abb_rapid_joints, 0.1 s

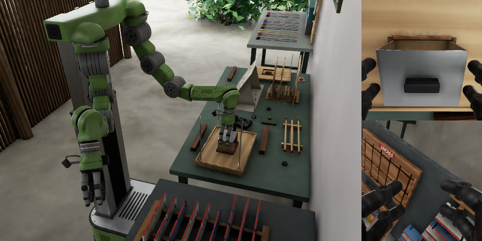R joints 62 -13 73 69 141 117 -39, 328 -666 351, 27 -50 -82, -38 73 -57, 46, tips 18 -31 146, 18 31 147, -18 31 147, -18 -31 147. L joints -7 28 7 65 135 126 48, 587 134 106, -1 1 -100, 8 100 1, 115, tips 19 65 147, 18 -65 147, -18 -65 147, -18 65 147. Torso joints 738. Base. Camera 846 -1237 1085, -30 79 -54, 94 33 -4
T_ROB_R: MoveAbsJ [62.4,-12.6,73.4,69.2,141.1,117.0,-39.4], vmax, fine, tool0;
T_ROB_R: g_MoveTo 46.0;
T_ROB_R: Set_thumb [18.4,-31.2,146.5];
T_ROB_R: Set_index [18.4,30.8,146.6];
T_ROB_R: Set_middle [-18.4,30.8,146.6];
T_ROB_R: Set_ring [-18.4,-30.7,146.8];
T_ROB_L: MoveAbsJ [-7.2,27.8,7.3,65.2,135.4,125.8,48.2], vmax, fine, tool0;
T_ROB_L: g_MoveTo 114.9;
T_ROB_L: Set_thumb [18.7,65.4,147.1];
T_ROB_L: Set_index [18.4,-65.5,147.0];
T_ROB_L: Set_middle [-18.4,-64.8,147.0];
T_ROB_L: Set_ring [-18.4,65.1,146.7];
Set_torso [738.1];
Set_base [0.0,0.0,0.0];

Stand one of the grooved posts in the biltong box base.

T_ROB_R: g_MoveTo 46.1;
T_ROB_R: Set_index [18.4,30.6,146.9];
T_ROB_R: Set_middle [-18.4,30.6,146.9];
T_ROB_R: Set_ring [-18.4,-31.0,146.9];
T_ROB_L: MoveAbsJ [-6.7,26.7,12.5,67.1,128.0,136.2,41.6], vmax, fine, tool0;
T_ROB_L: g_MoveTo 104.1;
T_ROB_L: Set_thumb [18.7,56.4,147.1];
T_ROB_L: Set_index [18.4,-58.5,147.0];
T_ROB_L: Set_middle [-18.4,-57.8,147.0];
T_ROB_L: Set_ring [-18.4,57.1,146.7];
